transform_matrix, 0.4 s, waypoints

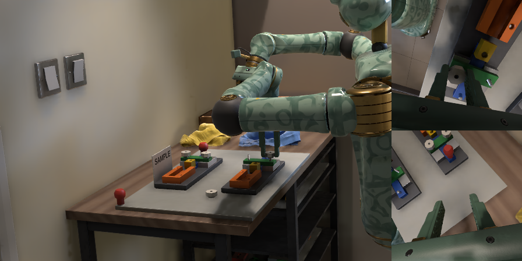R 574 -258 1018, 25 52 -82, 91 -42 1, 42. L 415 -43 926, 0 -1 -100, 99 15 -1, 26. Base. Camera -116 1630 1394, 40 -89 -22, -92 -40 -7
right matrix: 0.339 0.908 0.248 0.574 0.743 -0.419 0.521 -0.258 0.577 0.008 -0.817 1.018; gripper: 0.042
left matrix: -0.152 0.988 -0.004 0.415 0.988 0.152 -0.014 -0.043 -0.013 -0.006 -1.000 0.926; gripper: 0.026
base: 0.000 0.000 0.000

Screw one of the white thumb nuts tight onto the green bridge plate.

right matrix: 0.338 0.908 0.248 0.574 0.744 -0.419 0.521 -0.258 0.577 0.008 -0.817 1.019
left matrix: -0.153 0.988 -0.005 0.416 0.988 0.153 -0.013 -0.042 -0.012 -0.007 -1.000 0.917; gripper: 0.016
